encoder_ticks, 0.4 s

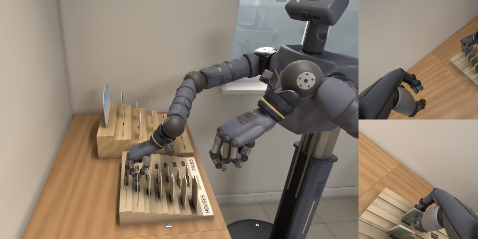R joints 75 6 -92 65 35 -72 84, 677 10 938, 9 -1 -100, 97 -22 9, 0, tips 15 39 124, 23 51 126, 6 53 124, -10 43 56, -22 42 51. L joints 87 72 -62 107 81 -81 24, 529 351 1203, 0 0 -100, -99 17 0, 19, tips 15 -30 124, 24 -64 125, 7 -64 125, -10 -40 66, -21 -39 60. Torso joints 762. Base. Camera 807 781 1549, -30 -84 -45, -95 31 6
2902,2112,1000,2792,2449,1232,3007,0,15,39,124,23,51,126,6,53,124,-10,43,56,-22,42,51,3039,2864,1348,3263,2969,1123,2326,19,15,-30,124,24,-64,125,7,-64,125,-10,-40,66,-21,-39,60,762,0,0,2048

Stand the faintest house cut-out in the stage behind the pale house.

2901,2105,983,2777,2452,1244,3019,0,17,55,117,21,42,122,5,48,122,-10,43,56,-21,42,50,3039,2864,1348,3263,2969,1123,2326,19,15,-30,124,24,-63,125,7,-64,125,-10,-40,66,-22,-39,59,762,0,0,2048
